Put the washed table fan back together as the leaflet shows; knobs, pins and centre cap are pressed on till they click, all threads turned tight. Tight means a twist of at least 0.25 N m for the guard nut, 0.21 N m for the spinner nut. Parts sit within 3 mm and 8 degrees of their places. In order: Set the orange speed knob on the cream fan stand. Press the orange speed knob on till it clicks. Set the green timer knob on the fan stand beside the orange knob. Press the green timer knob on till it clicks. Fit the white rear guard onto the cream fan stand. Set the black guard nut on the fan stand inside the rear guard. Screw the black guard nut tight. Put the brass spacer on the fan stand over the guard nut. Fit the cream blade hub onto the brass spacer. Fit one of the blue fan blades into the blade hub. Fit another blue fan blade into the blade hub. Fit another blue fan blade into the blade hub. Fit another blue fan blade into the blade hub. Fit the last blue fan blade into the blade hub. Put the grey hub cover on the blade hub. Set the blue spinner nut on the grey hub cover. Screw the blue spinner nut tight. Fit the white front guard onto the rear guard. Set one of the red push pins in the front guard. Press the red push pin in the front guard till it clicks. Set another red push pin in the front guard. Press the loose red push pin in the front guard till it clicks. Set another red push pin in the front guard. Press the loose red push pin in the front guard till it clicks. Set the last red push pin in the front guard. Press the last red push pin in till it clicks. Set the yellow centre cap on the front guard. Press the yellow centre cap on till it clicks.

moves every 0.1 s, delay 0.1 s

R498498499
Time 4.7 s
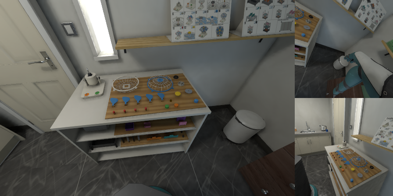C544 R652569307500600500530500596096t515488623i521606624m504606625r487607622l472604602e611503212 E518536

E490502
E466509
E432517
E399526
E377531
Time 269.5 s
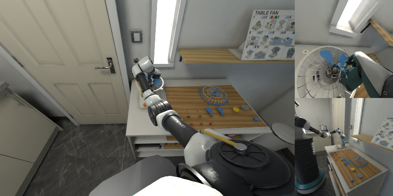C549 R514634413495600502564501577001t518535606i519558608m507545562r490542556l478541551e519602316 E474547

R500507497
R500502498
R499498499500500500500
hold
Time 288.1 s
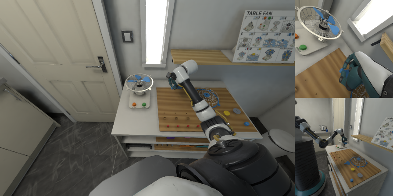C549 R550629389508599491468511594001t518535607i520557608m507545563r489543556l478541552e577610303 E474547

B508516532
hold
hold
hold
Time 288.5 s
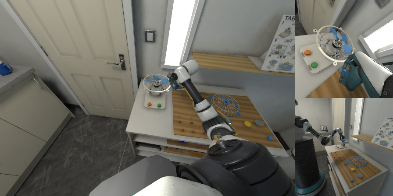C549 R552629389508599491468511594001t518535607i520557608m507545563r489543556l478541552e583609301 E474547

hold
Rt502508495m500501499l500501499
hold
hold
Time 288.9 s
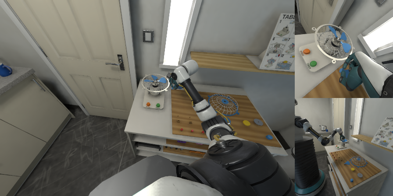C549 R550629390508599491468511594001t518535607i520557608m507545563r489543556l478542551e579609302 E474547

hold
hold
hold
hold
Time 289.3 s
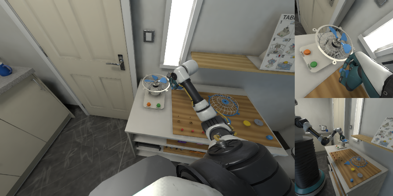C548 R550629390508599491468511594001t519535607i520557608m507546563r489543556l478542551e580609302 E474547

R489498508500506500500
R479498518500511500500
R469498526500516500500
R468498528500518499500
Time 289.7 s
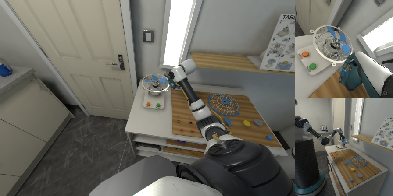C548 R546629394506599490477511597001t519535607i520557608m507546563r489543556l478542551e565612307 E474547

R473498522500518499500
R481498515501519500500
R489498509501520500500
R491498508501521500500
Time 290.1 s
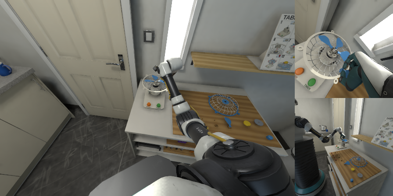C549 R537629401504599489500511599001t519535607i520557608m507546563r489543556l478542551e549612312 E474547

R491497508501521499500
R489498508500521499500
R489498507500522500500
R490498507500522500500
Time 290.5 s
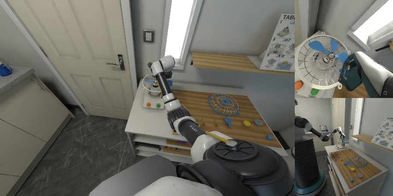C549 R533629405501599488527511596001t519535607i520557608m507546563r489543556l478542551e538609315 E474547

R491498507501522500500
R491498507501521500500
R491498507500521500500
R491498507500522499500
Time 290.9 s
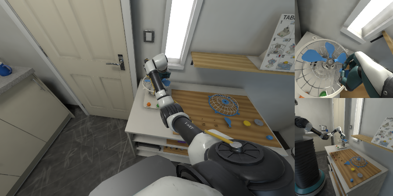C549 R530629408498599489549511586001t519535607i520557608m507546563r489543556l478542551e532605317 E474547

R490498507500522499500
R491498507500520499500
R494498504500513500500
R497498501501506500500
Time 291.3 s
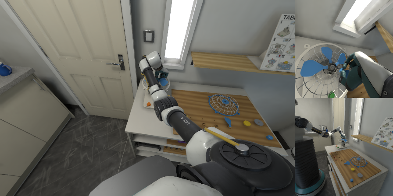C549 R527629411496599489573511567001t519535607i520557608m507546563r489543556l478542551e524595322 E474547

hold
hold
R500497498500500500500
R500501498500501498500
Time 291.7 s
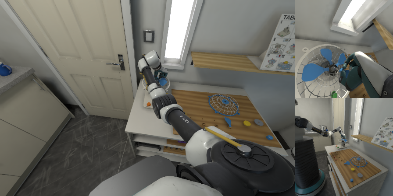C549 R526629412495599490575510565001t519535607i520557608m507546563r489543556l478542551e524595322 E474547

R499506498502501496500
R498510497503501493500
R498511496504501492500
R498508497503501494500
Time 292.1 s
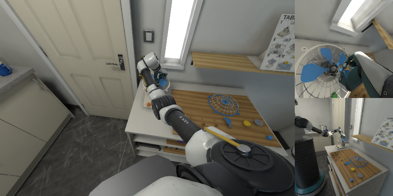C549 R526632411501600492576504565001t519535607i520557608m507546563r489543556l478542551e522597320 E474547

hold
R499500499501500499500
hold
hold
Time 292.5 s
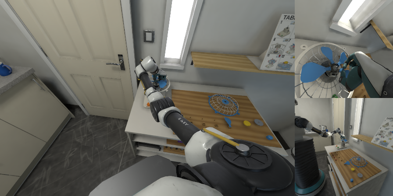C549 R526634411505600495577500564001t519535607i520557608m507546563r489543556l478542551e522598319 E474547

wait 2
R500500498
R500503498
R500505498
R500505498
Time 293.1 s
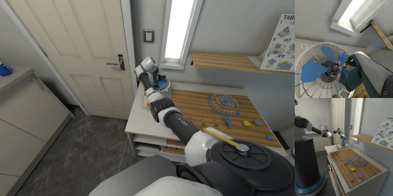C549 R526635411505600495577500564001t519535607i520557608m507546563r489543556l478542551e522599319 E474547

hold
hold
R500498499
hold
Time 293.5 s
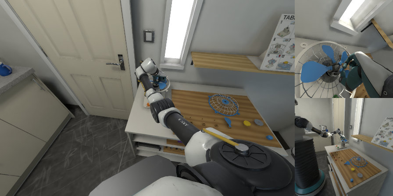C549 R526637411505600495577500564001t519535607i520557608m507546563r489543556l478542551e522599319 E474547

hold
hold
R500502498
R500505498500499500500
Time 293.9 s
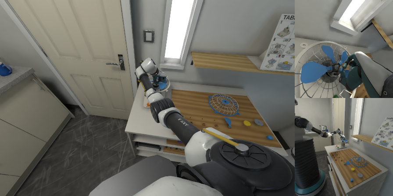C549 R526637411505600495577500564001t519535607i520557608m507546563r489543556l478542551e522599319 E474547

R500505499500494500500
R501501501500488500500
R503498503500479500500
R504498504500471500500
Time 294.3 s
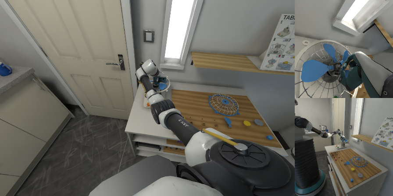C549 R527639411505600495572500569001t519535607i520557608m507546563r489543556l478542551e523601318 E474547

R504498504500467500500
R503498505501466500500
R502498505501466500500
R501498506500466500500
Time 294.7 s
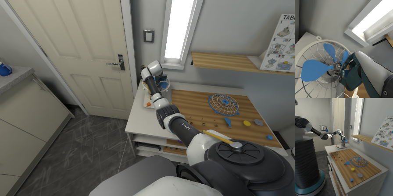C549 R528639414507600498535500594001t519535607i520557608m507546563r489543556l478542551e532608315 E474547

R500498506500466500500
R499498506500466500500
R498498506500466500500
R498498505500468500500
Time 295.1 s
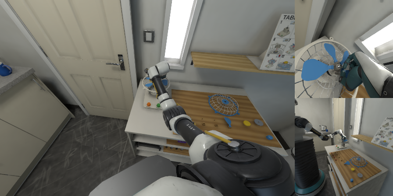C549 R528639417507600500492500600001t519535607i520557608m507546563r489543556l478542551e539608316 E474547

R498498504501473501500
R498498502501479501500
R498498501500488500500
R499498500500495500500t501506497i500494496
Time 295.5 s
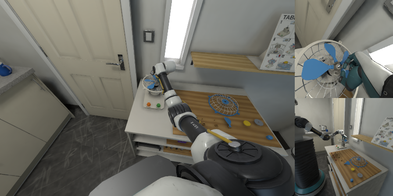C549 R527639419506600503460499592001t519535607i520557608m507546563r489543556l478542551e543605318 E474547

R499498499t500502499i500498499
Rt500499500i500501500
Rt500497500i500504500
Rt500495500i500505500
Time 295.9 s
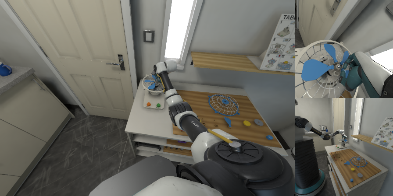C549 R527639419506600503458500591002t519535607i519557608m507546563r489543556l478542551e543605318 E474547

Rt500497500i500505500m500499502r500499502l500499501
Rt499499500i499503500m500498506r500498503l500499502
Rm500498507r500498507l501498505
R500496498m500499507r500499504l501499503
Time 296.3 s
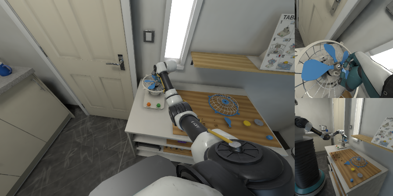C549 R527639419506600503458500591007t518531607i519563608m507544566r490542558l477541552e543605318 E474547

R500489498m499500506r500500504l501499505
R500480498l501499504
R500473499r500500502
R499471499r500500502
